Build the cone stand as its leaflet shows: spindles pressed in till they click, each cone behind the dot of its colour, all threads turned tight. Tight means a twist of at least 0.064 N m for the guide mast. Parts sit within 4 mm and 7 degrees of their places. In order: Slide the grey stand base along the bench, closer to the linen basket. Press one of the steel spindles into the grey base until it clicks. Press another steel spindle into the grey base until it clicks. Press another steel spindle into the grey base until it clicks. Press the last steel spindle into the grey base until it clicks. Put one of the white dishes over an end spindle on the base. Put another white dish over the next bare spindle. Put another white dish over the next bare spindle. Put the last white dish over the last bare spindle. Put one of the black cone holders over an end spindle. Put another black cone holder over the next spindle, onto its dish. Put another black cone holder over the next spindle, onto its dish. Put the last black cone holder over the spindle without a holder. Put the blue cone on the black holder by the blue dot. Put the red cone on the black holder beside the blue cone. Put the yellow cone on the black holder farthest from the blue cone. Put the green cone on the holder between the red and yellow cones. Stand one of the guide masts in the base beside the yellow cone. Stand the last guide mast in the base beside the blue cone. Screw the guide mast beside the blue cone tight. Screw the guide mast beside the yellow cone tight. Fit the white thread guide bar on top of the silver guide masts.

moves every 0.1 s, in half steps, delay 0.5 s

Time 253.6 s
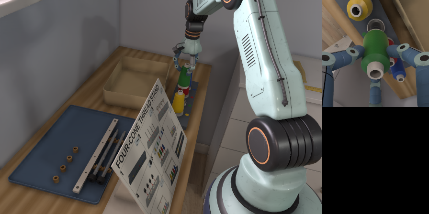C538 R540636496502600499475501597038t500473647i524514646m477514646e554532421

R500540500
R500530500
R500522500t500509497i491493497m509494497
R500510498t500503499i497498499m503498499
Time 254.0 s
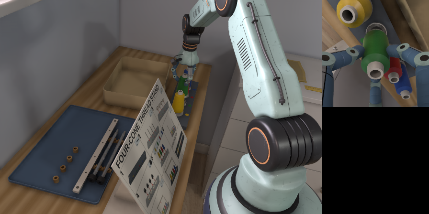C538 R539650496502600498475502597038t500473647i524514646m477514646e553538426

Rt500499500i501500500m499501500
Rt500497500i503501500m497501500
Rt500495500i504502500m496502500
Rt500493500i505503500m494503500
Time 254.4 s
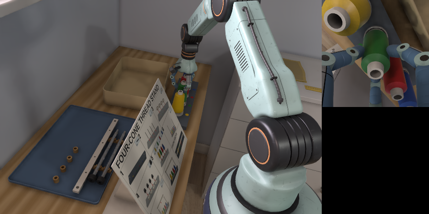C538 R539658497502600498475502597038t500473647i524514646m477514646e552543429

Rt500495500i503502500m496502500
hold
Ri500501500
hold
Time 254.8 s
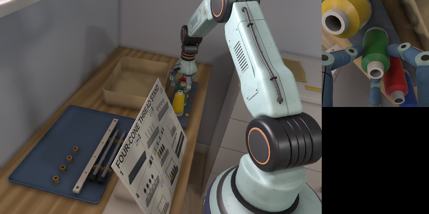C538 R539659496502600499475502597043t500471647i526514647m475515646e552544429

hold
R500480500t500512500i489494500m510494500
R498460500
R490446500500506500500t500513500i489494500m510494500
R473444497500512500500t500501499i498499499m501499499
R442456492500520500500t500507497i492495496m508496497
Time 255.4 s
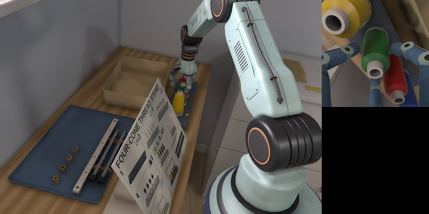C538 R539659496502600499475502597052t500465647i529517647m470517646e552544429

R414474487500526500500t500508497i490494496m510495496
R403488483500532502500t500503501i498499501m503499501
R400500477500540502500t500497501i502501501m498501501
R405510470500546502500t500501500i498498500m502498500
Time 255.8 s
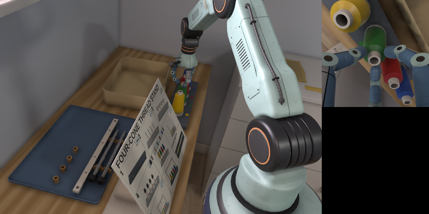C538 R538650496502600499478502598029t500478647i519512647m480512647e552540427

R409516465500548502500t500499501i502501501m499500501
R414516462501550504500t500500501
R419518455501554504500
R426518448501556504500
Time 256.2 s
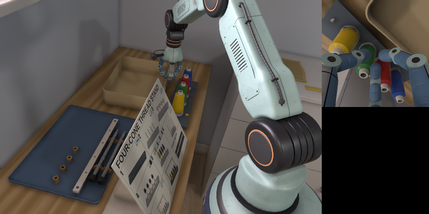C538 R520645493501600499499501600017t500483645i514508645m485509645e545538423

R429518444500556502500
R434518439498558502500
R439520434499558504500
R447520428499558504500
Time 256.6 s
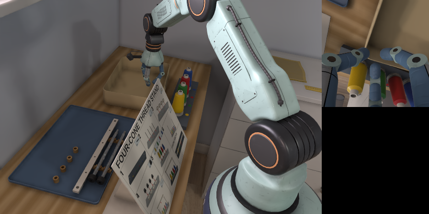C538 R500648485500600499536501593021t500481647i516509646m484509646e535541420

R454518423498556502500
R461516418498556502500
R467518415499554504500
R472518412497552505500
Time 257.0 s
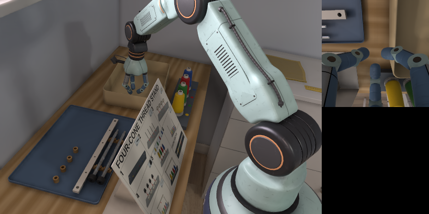C538 R485652472498600500572501569022t500481647i516509646m484509646e528541414

R475518407496550503500
R481516404498546502500
R489518402498540502500
R494522408496532503500
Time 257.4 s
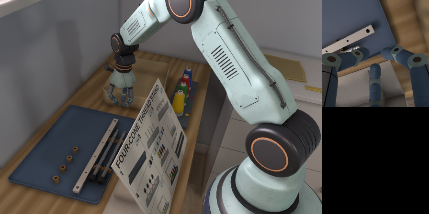C538 R475656455497600501594503533022t500481647i516509646m484509646e522538406

R496528419496524501500
R498530445498518500500
R500528467498512500500
R501518486
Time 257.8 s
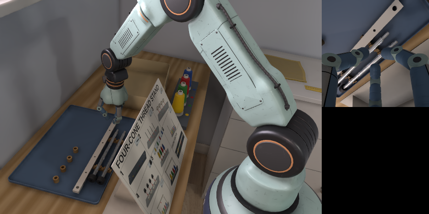C538 R470660434495600501600505497022t500481647i516509646m484509646e518534397

hold
hold
hold
R504516501
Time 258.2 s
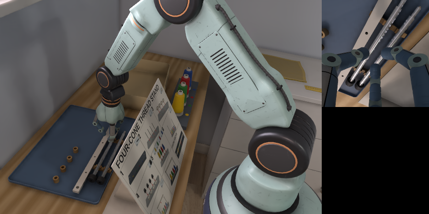C538 R470666419494600501598506480022t500481647i516509646m484509646e515532390

R506532501
R504536501
R502534502
R502530500
R500522500
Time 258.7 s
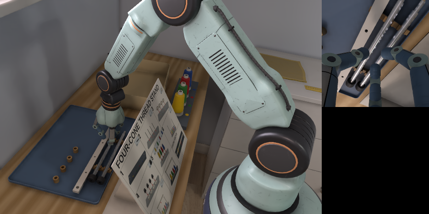C538 R470667418494600501598506479022t500481647i516509646m484509646e514533390

R500516500
R500512500
R498508500
R494504501
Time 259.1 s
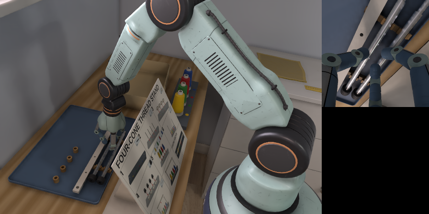C538 R471675418494600500598506479022t500481647i516509646m484509646e511538392

R492500501
R490500502
hold
R500502500
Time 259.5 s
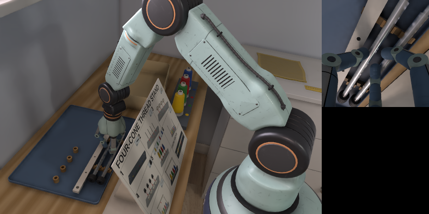C538 R471679418494600500598506479022t500481647i516509646m484509646e509541393

R502504500
R502506500
hold
hold
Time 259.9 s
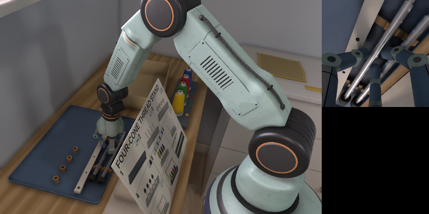C538 R469679418494600500598506479022t500481647i516509646m484509646e509542394

Rt500505500i496497500m504498500
hold
Rt500505500
R500500500t500500499i501500500m504497500
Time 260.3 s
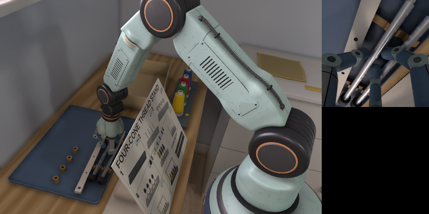C538 R469680418494600500598506479022t500481647i516510646m484510646e508542394

Rm504497500
Rm505496500
Rm505496499
Rt500499500m506495499
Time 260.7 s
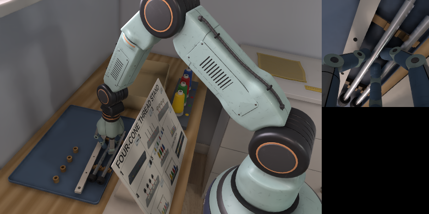C538 R469680418494600500598506479017t500484647i514509647m486509647e508542394

Rm506495499
Rm506495499
Rt500504498i494497497m507494495
Rt500513495i484491491m516488488
Rt500520490i476486484m524483479
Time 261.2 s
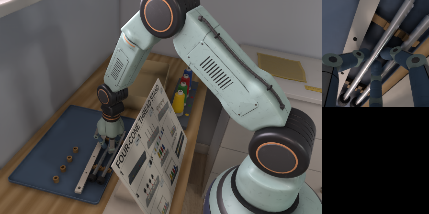C538 R469680418494600500598506479016t500483646i515509647m489508648e508542394

Rt500520489i478486484m524483479
Ri481488486m522483480
hold
Rm522483481
